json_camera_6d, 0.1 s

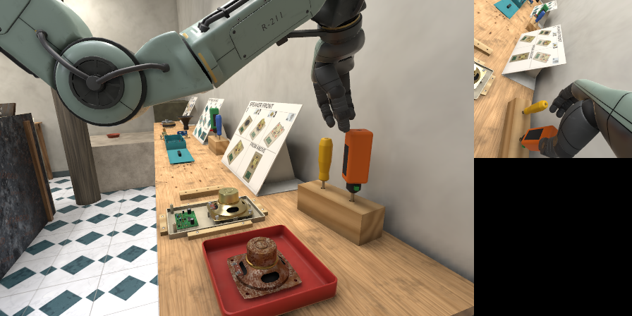R 204 -76 504, 31 93 21, 13 -26 96, 56, tips 20 19 148, 27 93 150, 5 94 150, -16 94 146. Base. Camera 310, -4 -97 -26
{"arm": {"position": [0.204, -0.076, 0.504], "rotation": [-0.941, 0.268, 0.205, 0.134, -0.261, 0.956], "gripper": 0.056, "thumb": [0.020, 0.019, 0.148], "index": [0.027, 0.093, 0.150], "middle": [0.005, 0.094, 0.150], "ring": [-0.016, 0.094, 0.146]}, "base": [0.000, 0.000, 0.000]}

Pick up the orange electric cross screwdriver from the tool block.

{"arm": {"position": [0.216, -0.054, 0.507], "rotation": [-0.960, 0.196, 0.198, 0.142, -0.267, 0.953], "gripper": 0.056, "thumb": [0.019, 0.018, 0.148], "index": [0.027, 0.093, 0.150], "middle": [0.005, 0.095, 0.150], "ring": [-0.016, 0.095, 0.146]}, "base": [0.000, 0.000, 0.000]}
